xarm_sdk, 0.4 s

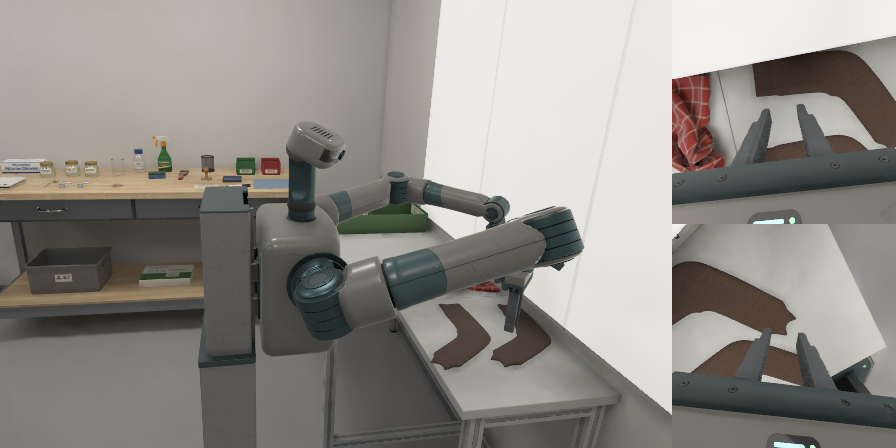R 637 -18 904, 0 -1 -100, -71 -71 0, 39. L 755 230 903, 23 -2 -97, -6 -100 1, 40. Base. Camera -87 -1003 1536, 21 93 -31, 98 -21 4
right.set_servo_cartesian([637.1, -17.6, 904.1, 179.8, -0.2, -45.1])
right.set_gripper_position(262)
left.set_servo_cartesian([755.4, 229.6, 902.8, 179.7, -13.3, -3.3])
left.set_gripper_position(265)
base.move(0.0, 0.0, 0.0)

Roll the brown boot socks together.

right.set_servo_cartesian([660.3, 4.3, 843.4, 180.1, 0.1, -58.1])
left.set_servo_cartesian([811.8, 243.0, 841.3, 179.9, -18.0, -5.5])
base.move(0.0, -0.1, 0.0)
